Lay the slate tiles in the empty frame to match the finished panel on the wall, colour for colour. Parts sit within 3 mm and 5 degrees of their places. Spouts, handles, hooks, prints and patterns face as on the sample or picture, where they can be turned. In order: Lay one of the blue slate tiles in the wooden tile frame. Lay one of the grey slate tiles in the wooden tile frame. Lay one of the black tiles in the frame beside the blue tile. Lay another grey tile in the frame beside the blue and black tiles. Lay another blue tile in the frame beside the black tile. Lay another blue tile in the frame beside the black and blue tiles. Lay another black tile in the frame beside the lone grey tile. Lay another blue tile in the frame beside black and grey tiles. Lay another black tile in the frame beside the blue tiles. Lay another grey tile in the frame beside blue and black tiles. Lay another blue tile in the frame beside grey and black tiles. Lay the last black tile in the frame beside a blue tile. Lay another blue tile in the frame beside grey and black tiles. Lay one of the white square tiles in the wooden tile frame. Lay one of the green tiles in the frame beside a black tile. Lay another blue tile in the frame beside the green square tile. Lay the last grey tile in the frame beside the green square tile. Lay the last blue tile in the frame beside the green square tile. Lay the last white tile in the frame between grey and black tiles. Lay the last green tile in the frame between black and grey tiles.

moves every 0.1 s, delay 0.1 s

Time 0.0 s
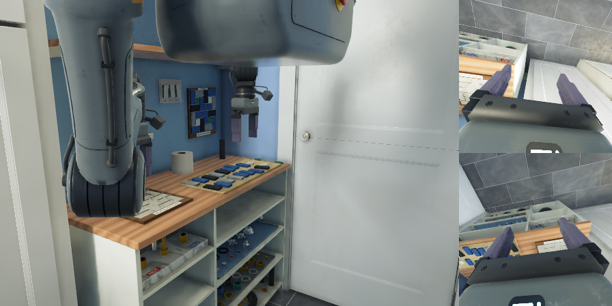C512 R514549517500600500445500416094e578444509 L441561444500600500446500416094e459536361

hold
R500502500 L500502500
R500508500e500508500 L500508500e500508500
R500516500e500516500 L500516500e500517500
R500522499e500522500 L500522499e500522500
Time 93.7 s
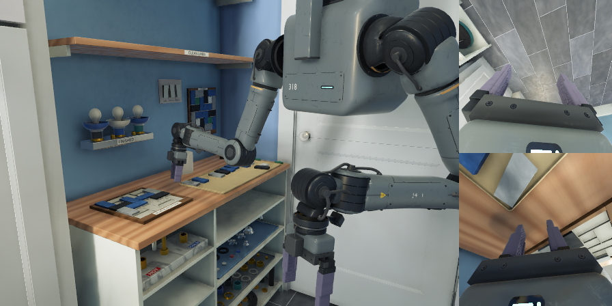C512 R445609608486599494537500407045e511565543 L539608401494600492544495410094e631560418

R530500541500516500500
R530500541501516500500
R529500541501516500500
R530500541500516499500
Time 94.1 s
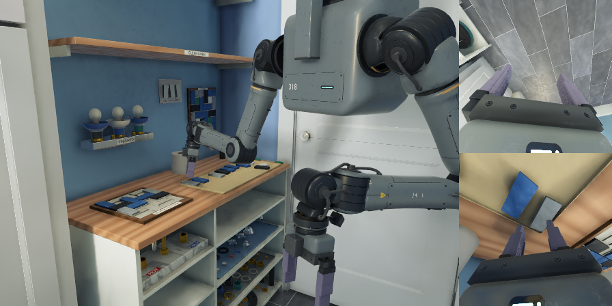C512 R458609626484599498513500401045e512564550 L539608402494600492543495410094e631560418

R530500541500516499500
R530500541500516500500
R530500541501516500500
R529500541501516500500
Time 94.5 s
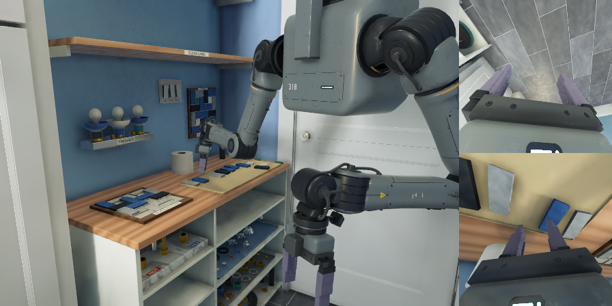C512 R470609642485599501492499400045e513562558 L539609402494600492543495410094e631560418

R529500540500516500500
R527500538500516499500
R524500533500515499500
R518500524501513500500
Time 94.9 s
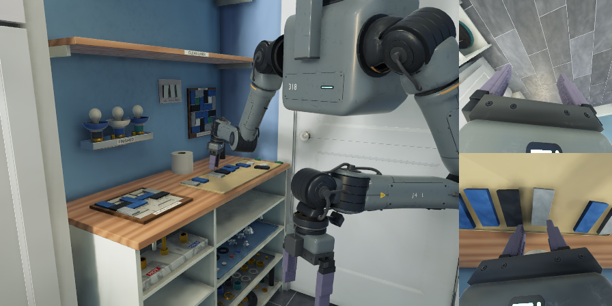C512 R483609659486599504467499405045e515557570 L539608402494600492543495410094e631560418

R512502515501510500500
R506505507500506500500
R502506502
hold
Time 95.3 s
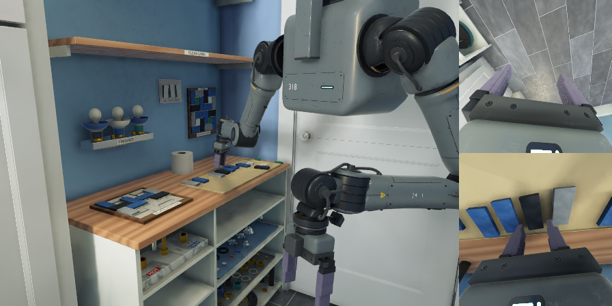C512 R489611667486599507453499412045e516554575 L539609402494600492544495410094e631560418

R499501500
hold
R500500500
R500501500
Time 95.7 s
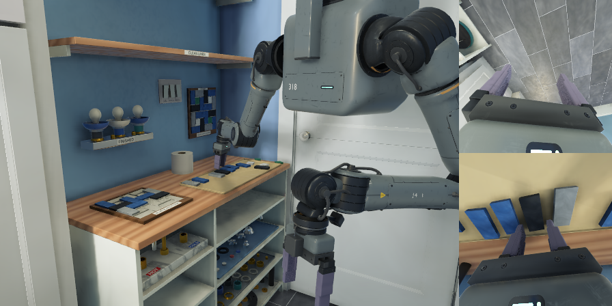C512 R488611667486599507453500412045e516554575 L539609402494600492544495410094e631560417

R500505499
R500509500500499499500
R501511500
R500509500
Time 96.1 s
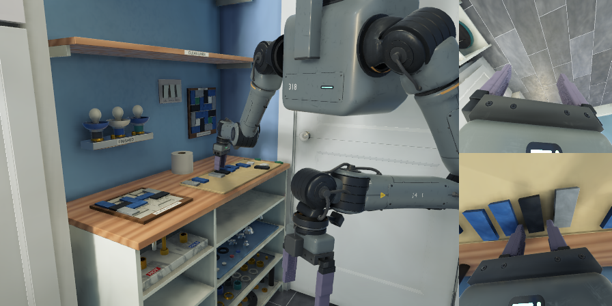C512 R488613667487599507454500411045e516554575 L539608401494600492543495410094e631560417

R500506500
R500502500
hold
R500500500500500500460
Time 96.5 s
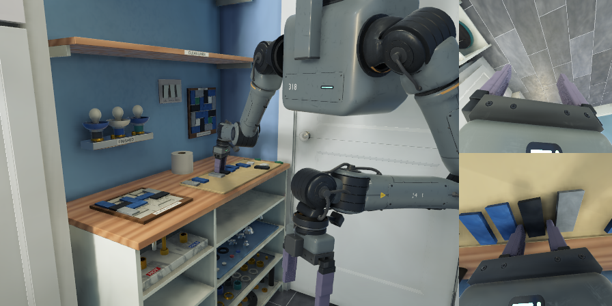C512 R489616667487599507454500411045e516554575 L539609402494600492544495410094e631560417

R500500500500500500460
R500500500500500500460
R500499500500500500460
R500499500500500500490
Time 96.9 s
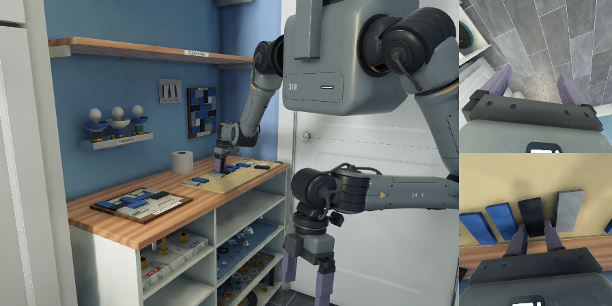C512 R489616667487599507454500411036e516554575 L539608401494600492544495410094e631560417

R500500500500500500490
R500500500500500500490
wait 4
R500492500
R499485499
R494484495
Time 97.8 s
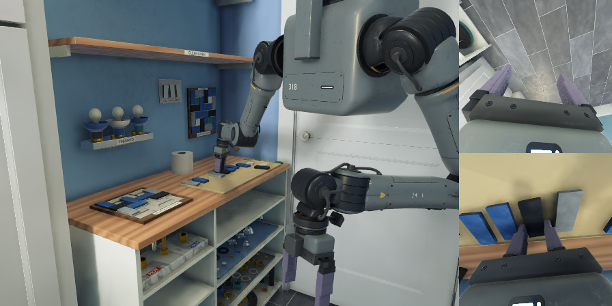C512 R489615667487599507454500411036e516554575 L539608401494600492544495410094e631560417

R489487489500501500500
R481490480
R474492473
R468494467500501500500
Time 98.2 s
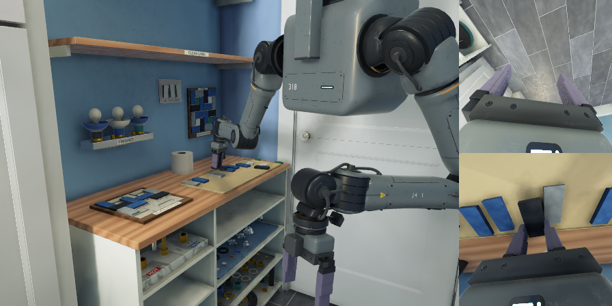C512 R484609662487599507453500412036e516556571 L539609402494600492544495410094e631560417

R465497464
R463499463
R463500463
R464500463499501500500
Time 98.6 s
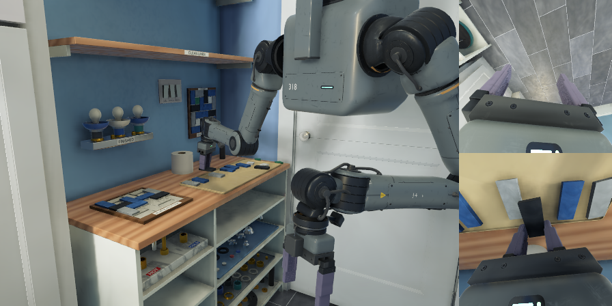C512 R469607646488599508452501412036e515561562 L539608401494599492544495410094e631560417

R464500463
R463500463500501501500
R463500462
R464500462
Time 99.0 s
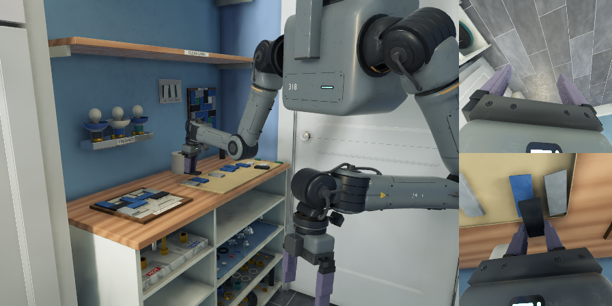C512 R450607628487599508451500413036e513563553 L539609402494600492544495410094e631560417

R464500463499501500500
R463499463
R463499463
R464500463500500500500
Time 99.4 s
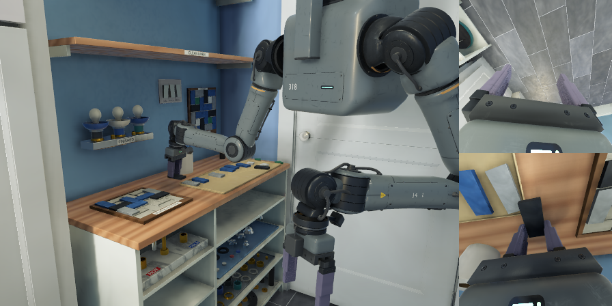C512 R434607611488599507450500413036e509562551 L539608401494600492544495410094e631560417

R464500463500501500500
R464500463
R463499463e477491492
R463499463
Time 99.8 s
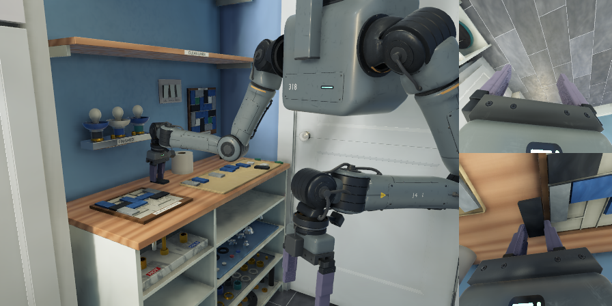C512 R418607595488599508449500414036e501559548 L539608402494600492543495410094e631560417

R464500463500501500500
R468502467
R472502471500501501500
R478503478
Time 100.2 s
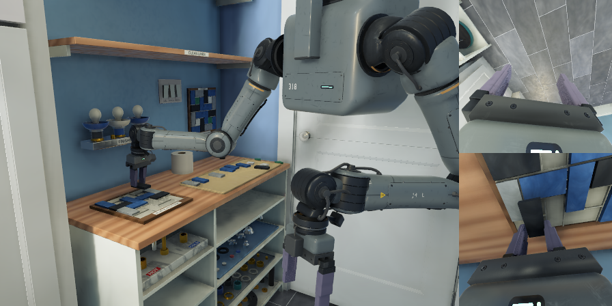C512 R403608580488599508448501415036e491555544 L539609401494599492544495410094e631560417

R486505485
R493506493
R498507498
R500504500
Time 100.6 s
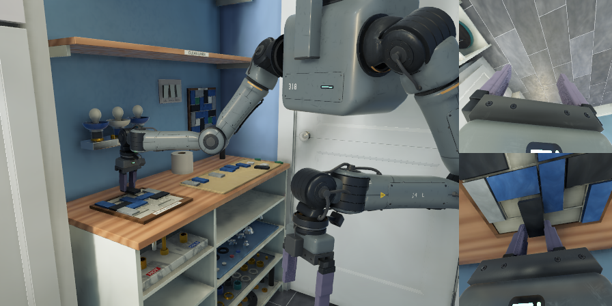C512 R397610574488599508448500415036e488553541 L539608401494600492543495410094e631560417

hold
hold
R500502501
R500505501
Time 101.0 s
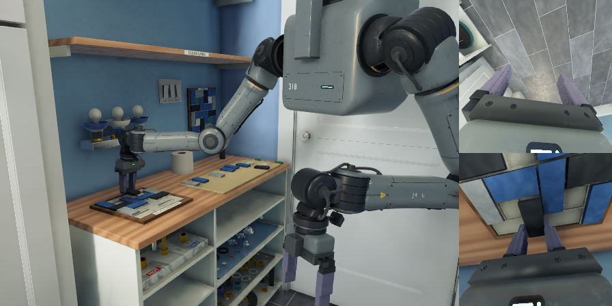C512 R397611574487599508448500415036e488553541 L539608401494600492544495410094e631560417

R500506501499500500500
R500506500
R500506500
R500507500
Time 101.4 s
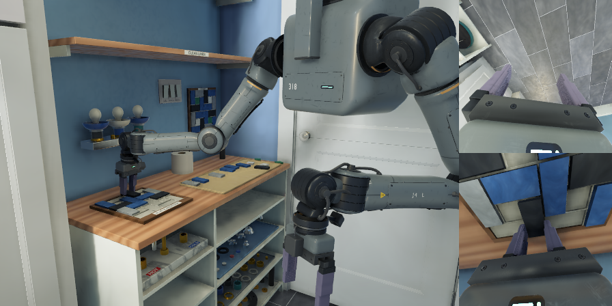C512 R397614574488599507448499415036e487553540 L539608402494600492544495410094e631560417

hold
hold
hold
R500500500500500500510
R500500500500500500509
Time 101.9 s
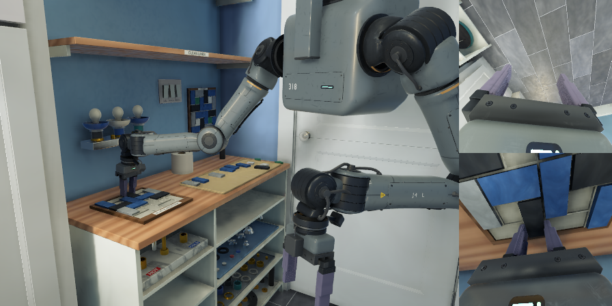C512 R397615574487599507448499415036e487552540 L539609402494600492544495410094e631560417

hold
hold
hold
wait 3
R500494500
